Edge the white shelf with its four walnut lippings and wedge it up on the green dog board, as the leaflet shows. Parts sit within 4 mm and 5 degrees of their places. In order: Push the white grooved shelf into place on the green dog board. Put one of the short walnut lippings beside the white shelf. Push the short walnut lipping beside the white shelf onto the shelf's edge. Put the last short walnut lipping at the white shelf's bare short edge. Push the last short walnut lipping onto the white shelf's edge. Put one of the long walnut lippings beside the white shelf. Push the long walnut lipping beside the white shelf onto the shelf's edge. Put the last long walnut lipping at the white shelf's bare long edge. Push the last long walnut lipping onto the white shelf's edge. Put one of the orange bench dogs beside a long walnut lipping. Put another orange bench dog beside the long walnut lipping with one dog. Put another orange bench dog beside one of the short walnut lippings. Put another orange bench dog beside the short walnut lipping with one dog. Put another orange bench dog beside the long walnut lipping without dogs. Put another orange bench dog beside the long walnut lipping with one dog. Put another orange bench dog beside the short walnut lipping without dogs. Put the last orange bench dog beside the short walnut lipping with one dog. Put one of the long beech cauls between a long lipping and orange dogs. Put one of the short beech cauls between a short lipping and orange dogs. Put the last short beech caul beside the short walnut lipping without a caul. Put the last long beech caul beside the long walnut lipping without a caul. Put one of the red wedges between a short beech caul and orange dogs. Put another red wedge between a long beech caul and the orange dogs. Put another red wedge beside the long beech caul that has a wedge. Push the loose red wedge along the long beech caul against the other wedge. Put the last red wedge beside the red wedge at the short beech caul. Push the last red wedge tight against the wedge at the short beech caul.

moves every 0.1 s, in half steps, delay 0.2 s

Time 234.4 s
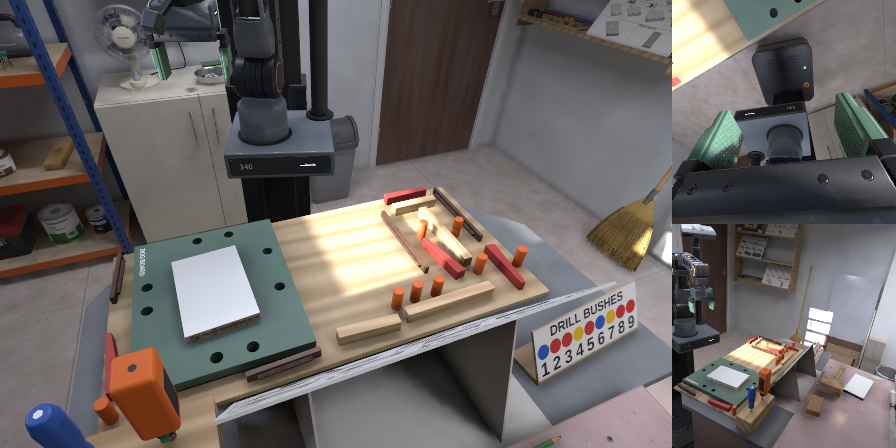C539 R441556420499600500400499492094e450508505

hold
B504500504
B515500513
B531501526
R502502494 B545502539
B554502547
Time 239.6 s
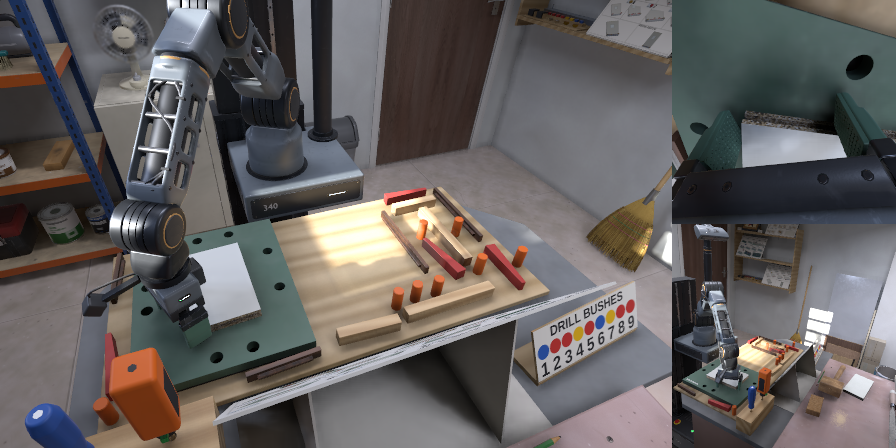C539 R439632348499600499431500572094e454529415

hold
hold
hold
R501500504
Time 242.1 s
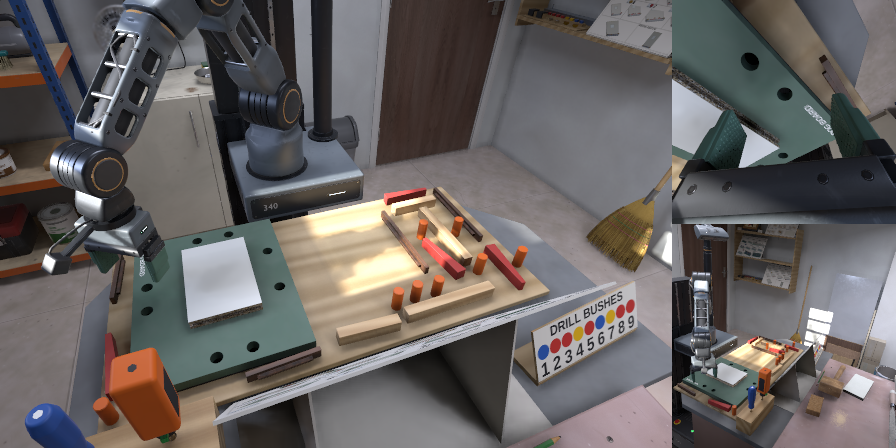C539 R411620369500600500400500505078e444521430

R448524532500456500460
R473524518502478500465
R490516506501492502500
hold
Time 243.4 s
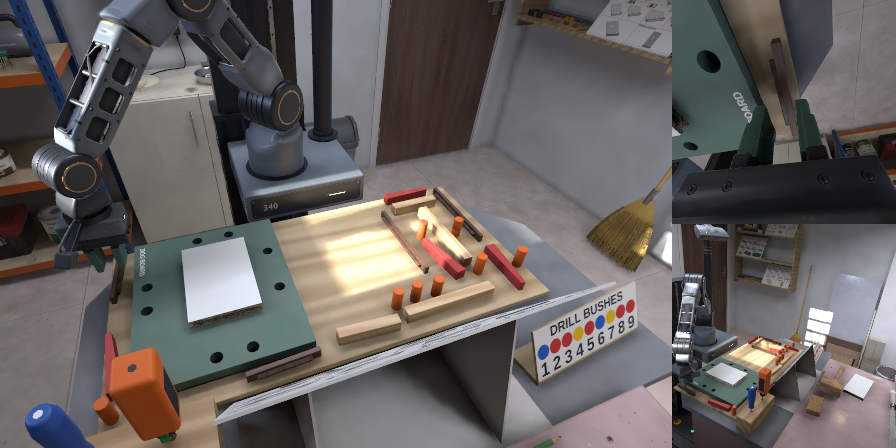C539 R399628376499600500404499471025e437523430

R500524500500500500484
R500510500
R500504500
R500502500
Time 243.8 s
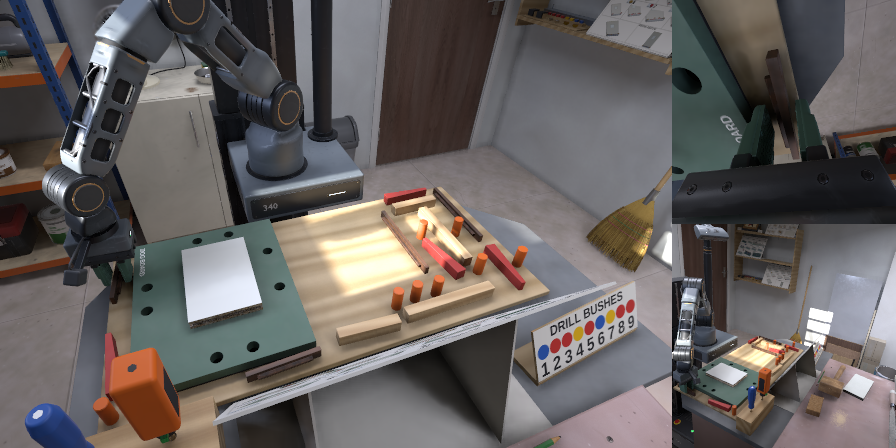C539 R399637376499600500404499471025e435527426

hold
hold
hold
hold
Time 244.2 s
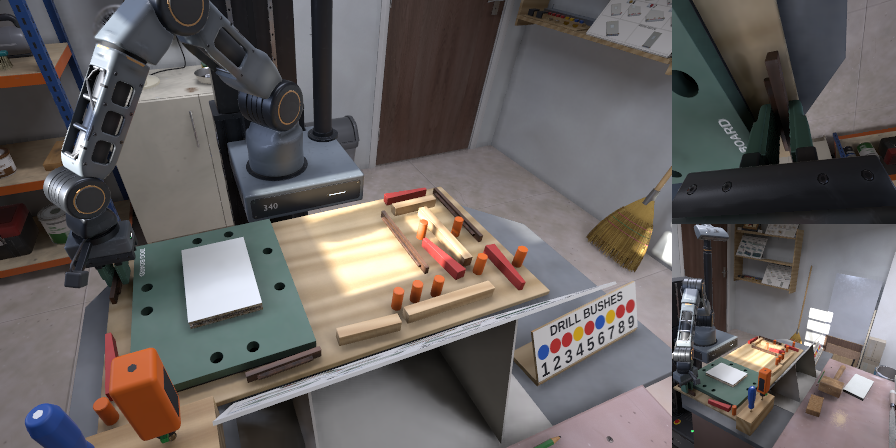C539 R399637376499600500404499471013e434527426

R500500500500500500496
R500500500500500500504
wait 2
R502482500500498500500
R505462497500496500500
R519438490500486500500
R536428480500472500500
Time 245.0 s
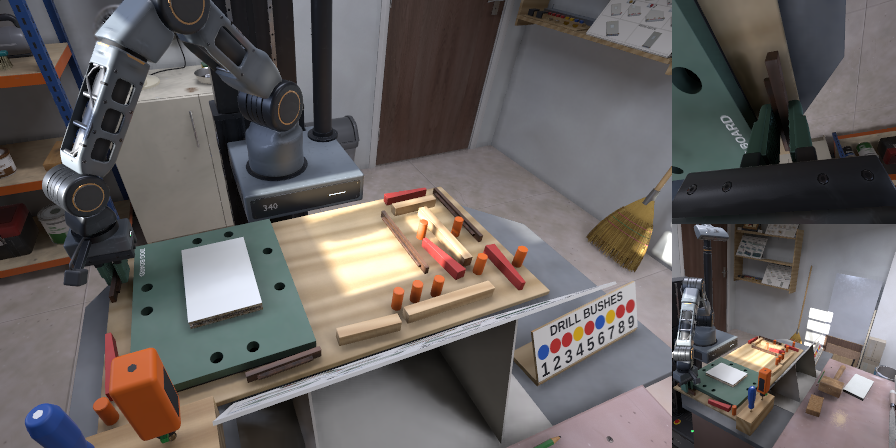C539 R399634376499600500405499470013e436525428

R565436465500450500500
R589454451500430500500
R606476441500418500500
R611492438500414498500
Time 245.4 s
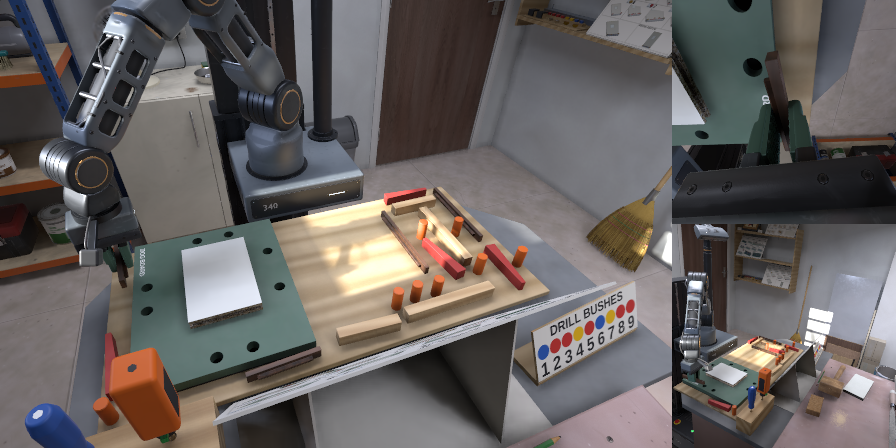C539 R411621369499600500420499440013e444520430

R613500438500412498500
R613502438500412498500
R615502439498410500500
R612506440498412500500
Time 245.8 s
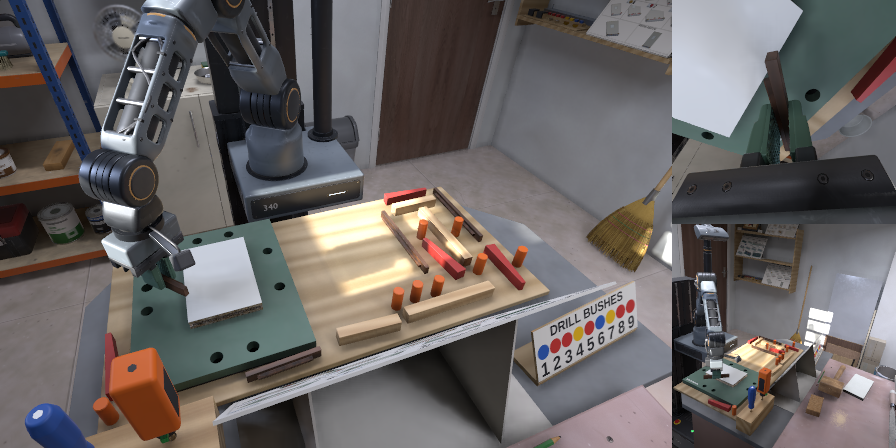C539 R435620356499600500470500404013e453522425

R601516445500422500500
R582526455500436498500
R553532470499458498500
R526530486498480500500
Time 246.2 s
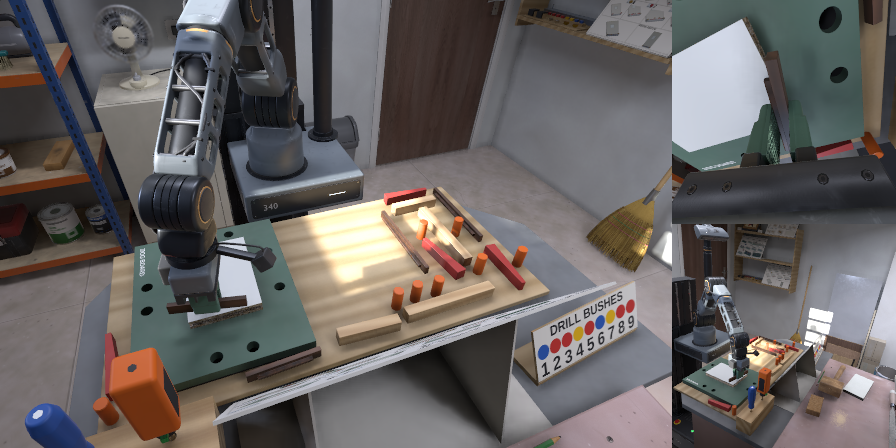C539 R456623345499600500526501403013e461527417

R508520494498492500500
R500508498500498500500
hold
hold
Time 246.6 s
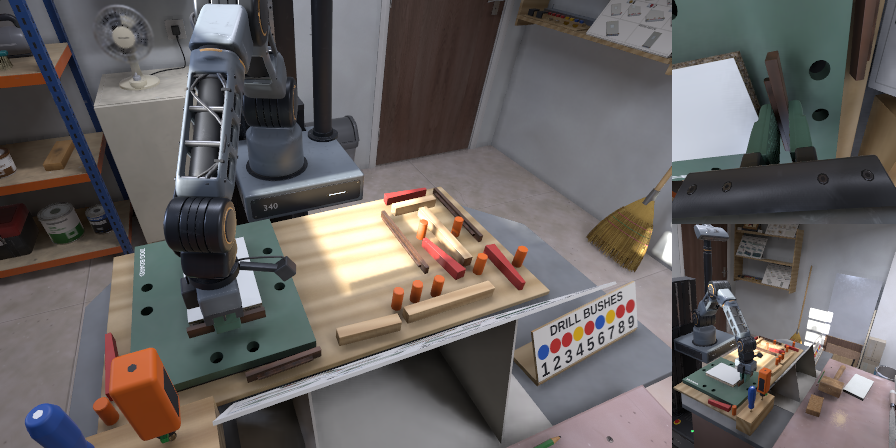C539 R459627343500600499536500407013e463529415

R500500500
hold
R500508500
R500520500500500498500
R500526500
R500522500
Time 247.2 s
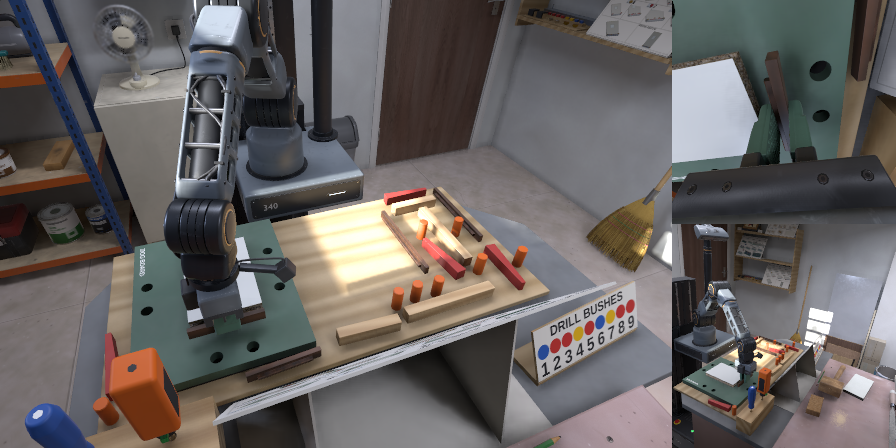C539 R459628343499600500535500406013e462529414

R500514502
R500506500
R500502500500500500515
R500502500500500500505
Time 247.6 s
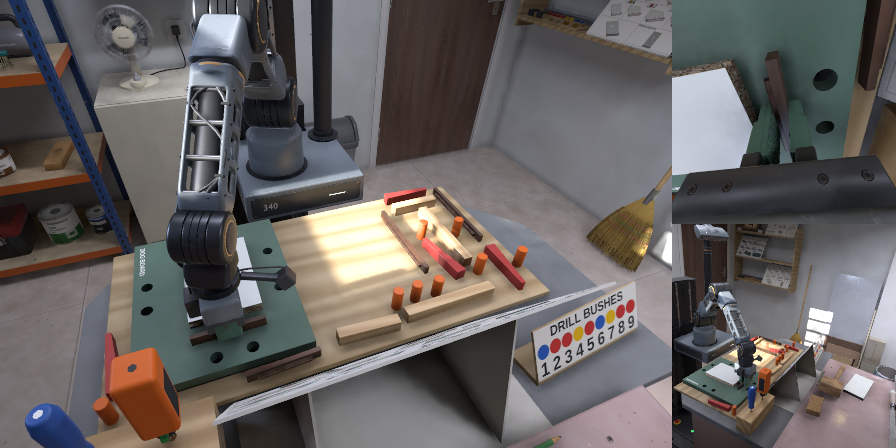C539 R459632343500600500535500406013e462531412

hold
hold
hold
hold
hold
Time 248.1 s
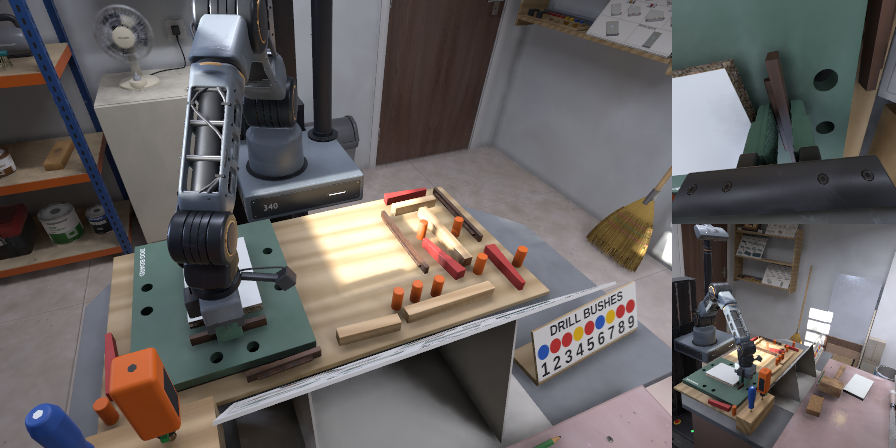C539 R459632343500600500535500406018e462531412

hold
R500484500
R500472498
R505470489
R507478479
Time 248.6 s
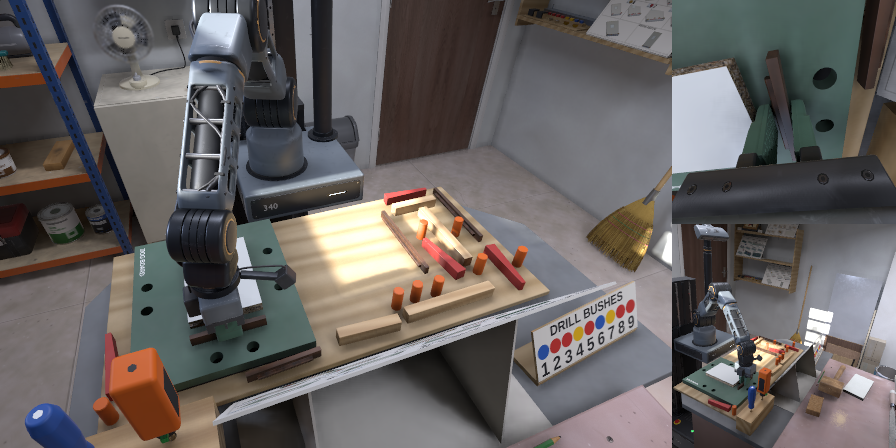C539 R459630343500600500535500406018e462531413

R512492468
R513506466
R510522476
R504532491
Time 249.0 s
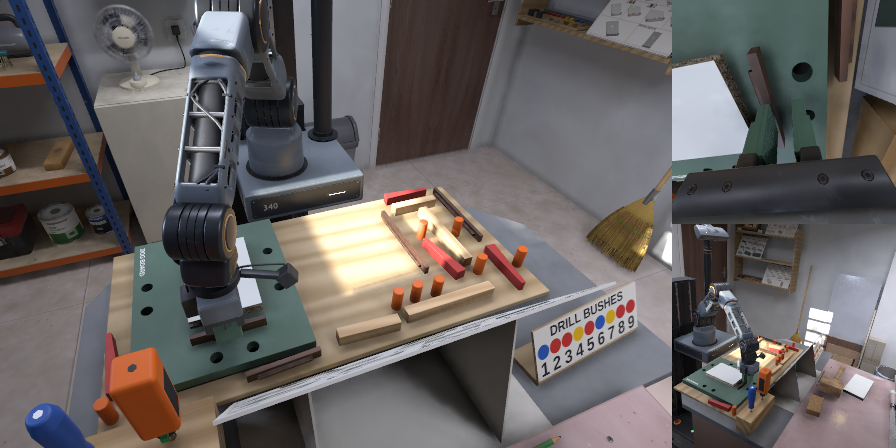C539 R461627338500600500535500406018e463531412

R500528498
R500518502
R499506506
R495502513
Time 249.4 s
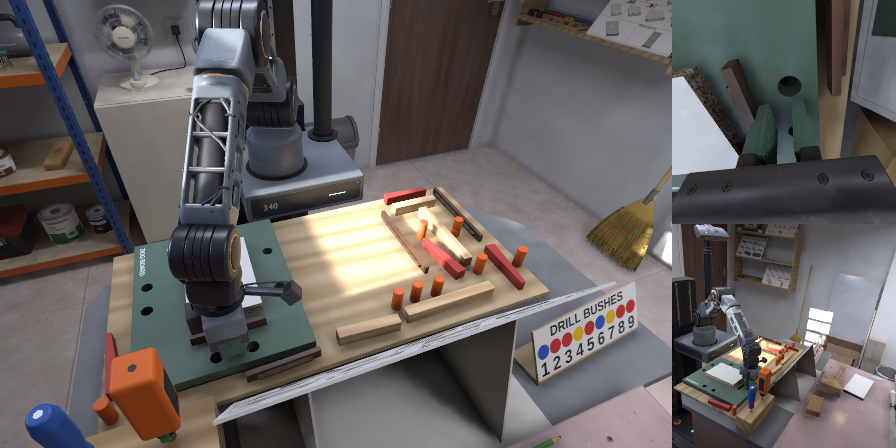C539 R462632336500600500535500406018e463536408

R494500517
R493500521
R492500523
R492500523
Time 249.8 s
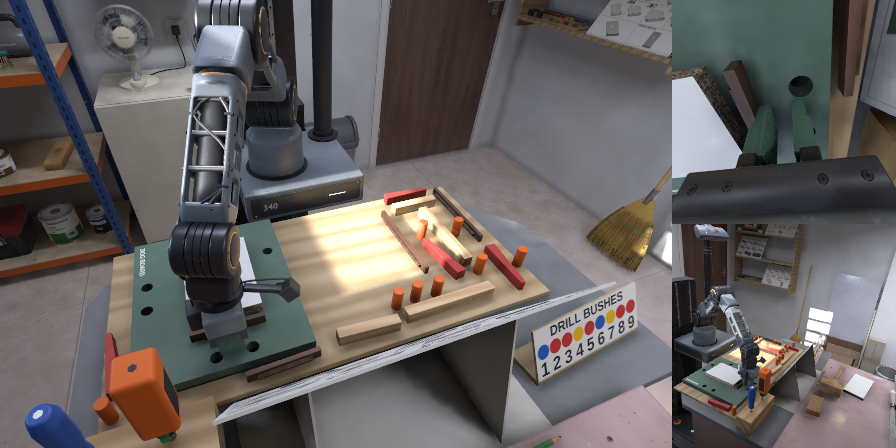C539 R461633339500600500535500406018e463534409

R494500517
R496500509
hold
hold
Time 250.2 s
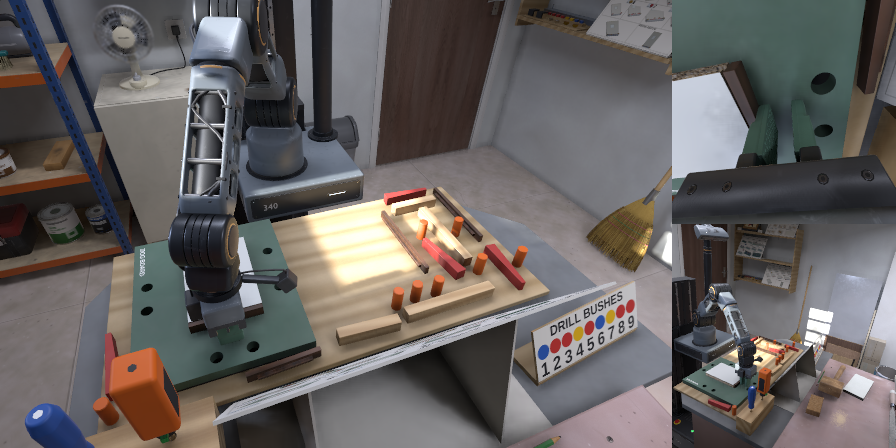C539 R460633343500600500535500406018e462532412

hold
R499498498
R501494496
R501484494
R504472493
R511460480
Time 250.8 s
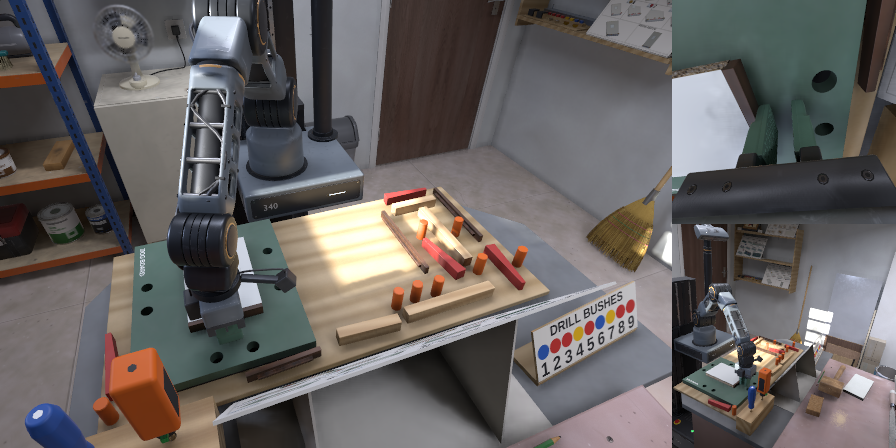C539 R459632343500600500535500406018e462531412

R520458464500498500494
R531474442502496500500
R538496431502494500500
R535518437500496500504
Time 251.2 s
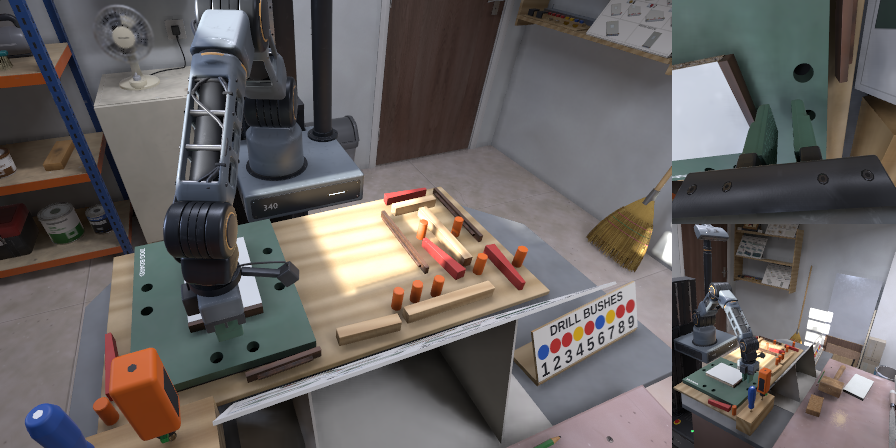C539 R462624337500600500536500407018e464533411

R525530453498496500500
R513534474
R505530489
R500518498
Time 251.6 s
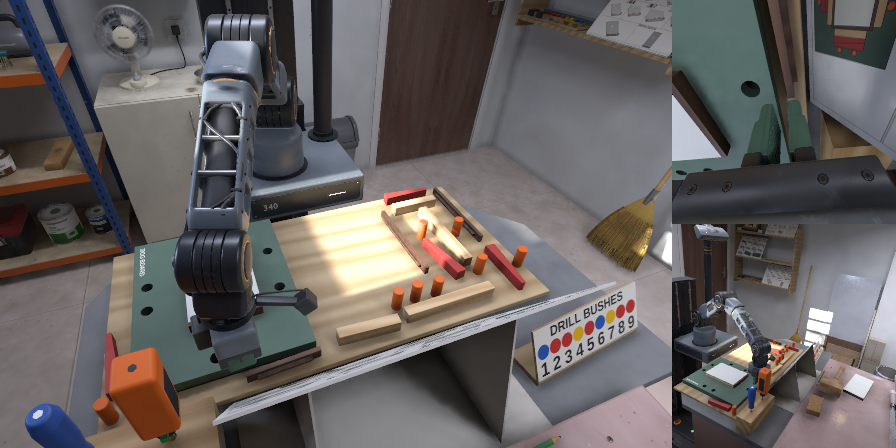C539 R468628326499600501539501408012e467543403

R500506500
hold
hold
hold
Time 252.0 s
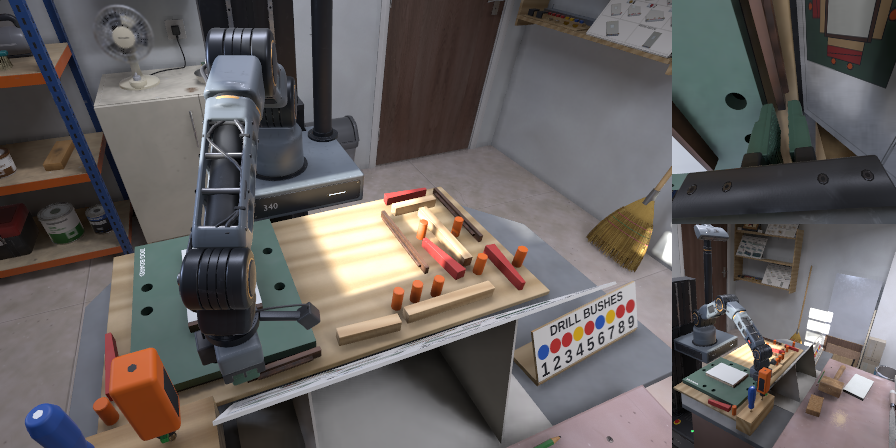C539 R469631325500600500539500408012e467544402

hold
R500508502
R500514502
R498518501
R498518500
hold
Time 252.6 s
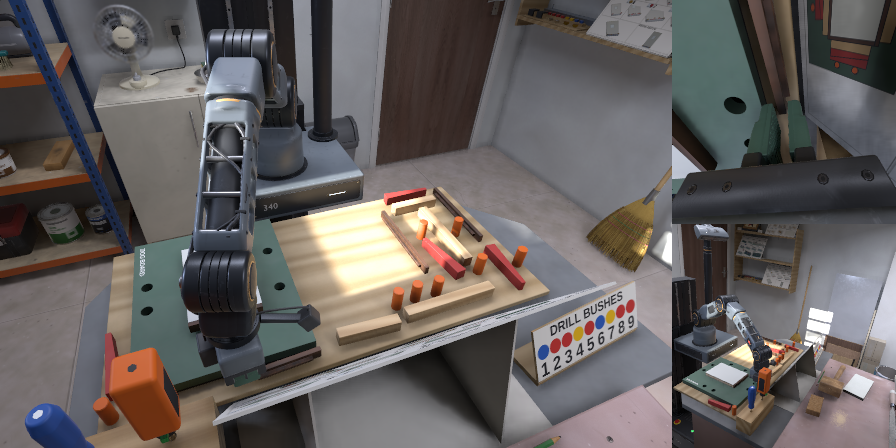C539 R469634325500600500539500408012e467545402

hold
hold
R500500500500500500494
hold
hold
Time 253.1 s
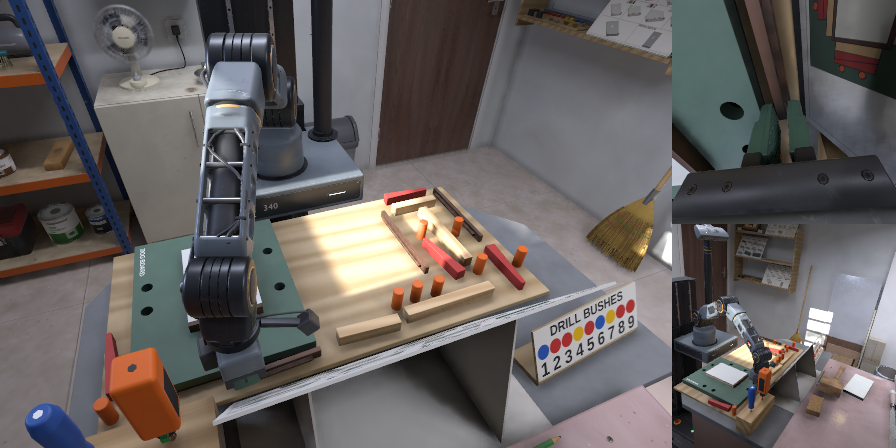C539 R469635325500600500539500408012e467546401

hold
hold
hold
R500500500500500500497
hold
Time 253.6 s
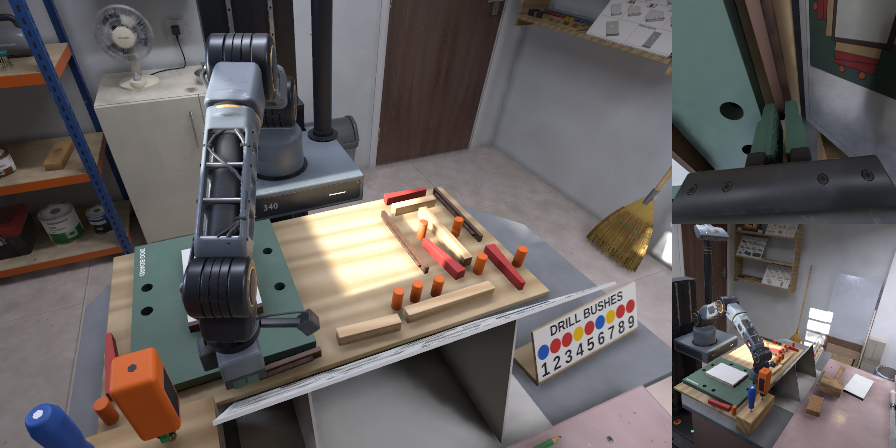C539 R469635325500600500539500408007e467546401

hold
R500482502
R499464504
R490440516
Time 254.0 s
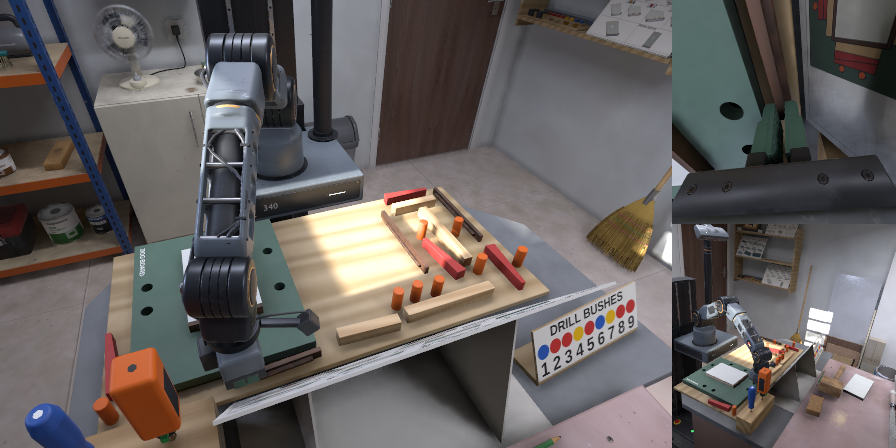C539 R469634325500600500539500408007e467545401

R477430533500502500500
R460432560
R446448583
R436472597502502500500
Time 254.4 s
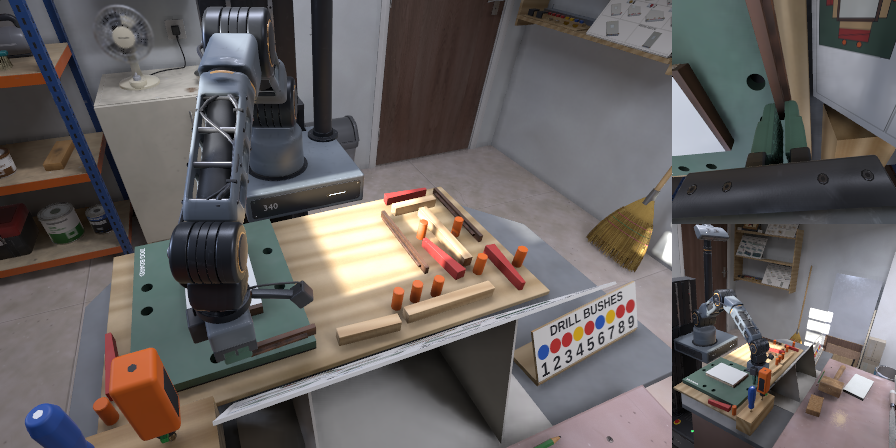C539 R464621332500600500538500408007e465534410

R432488602
R432498604
R431500606500502500500
R429500606
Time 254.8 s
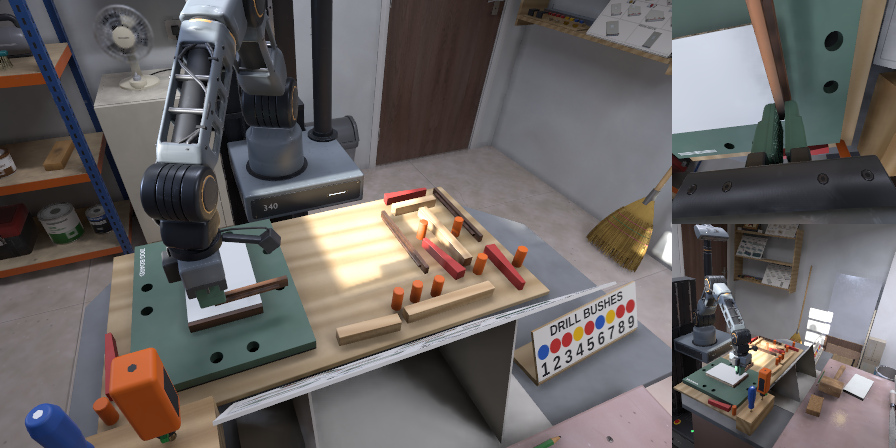C539 R452617350500600500537500407007e461524421

R429500606502502500500
R430504604502502500500
R432508604
R439518594
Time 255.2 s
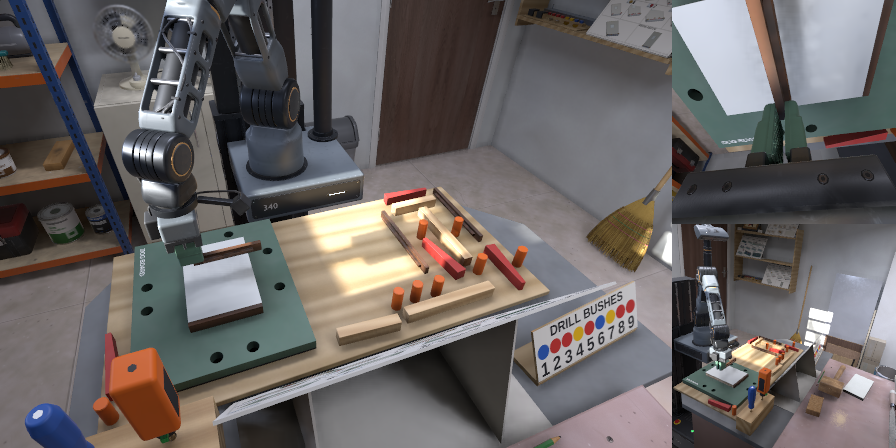C539 R438617371500600500536500407007e456515435

R450526574502502500500
R468532545
R483532525
R494520509
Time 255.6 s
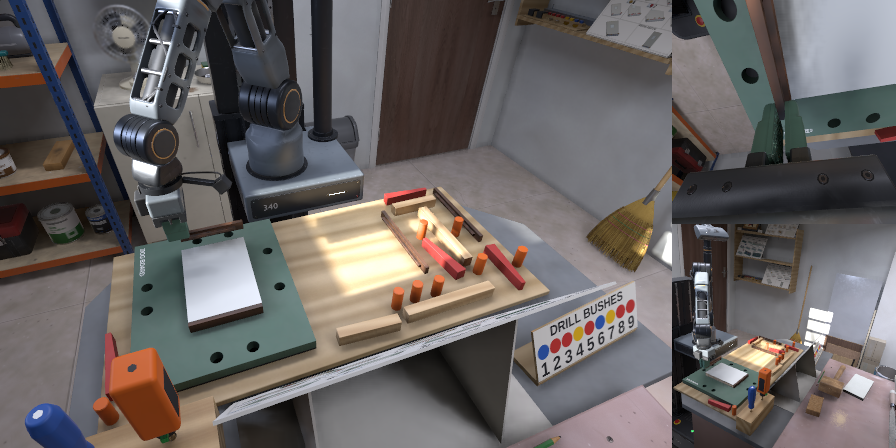C539 R426621389500600500535500406007e454512445

hold
hold
R500500500
R500502500
R500514500
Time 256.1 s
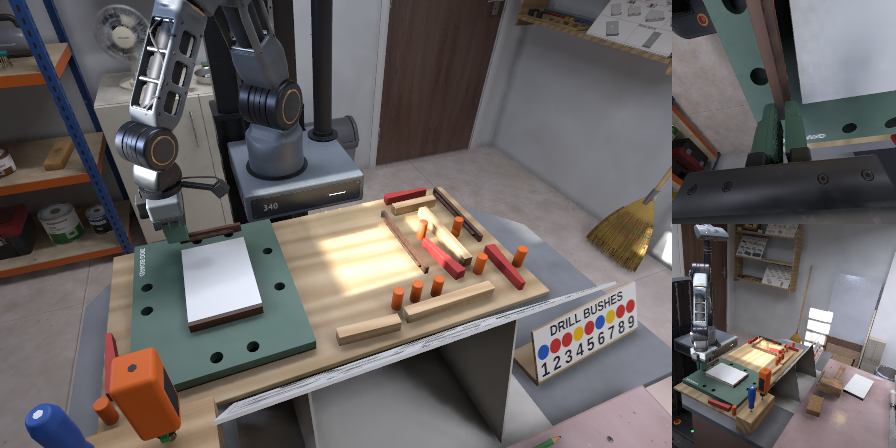C539 R425624391500600500535500406007e452512444

R502526500
R500526500
R500518500
R500510500
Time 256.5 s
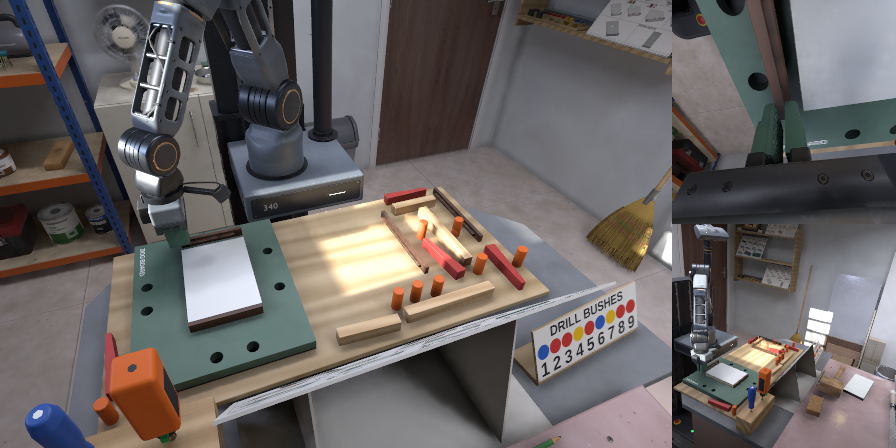C539 R425628391500600501535501406007e451514441

R500504500500500500505
hold
hold
hold
